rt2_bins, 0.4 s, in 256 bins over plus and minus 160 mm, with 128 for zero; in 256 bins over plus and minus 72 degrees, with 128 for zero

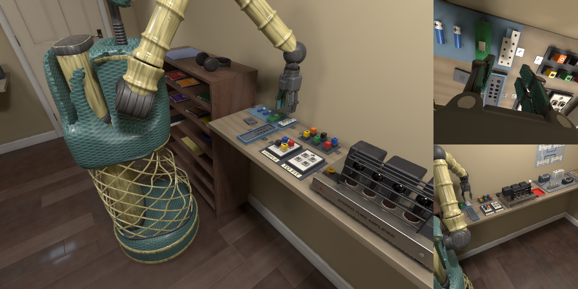R 705 -252 99, 0 0 -100, 27 -96 0, 52. Base. Camera 176 -1065 548, 20 79 -58, 97 -26 -2

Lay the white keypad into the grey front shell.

0 144 133 99 128 128 134 136 128 128 128
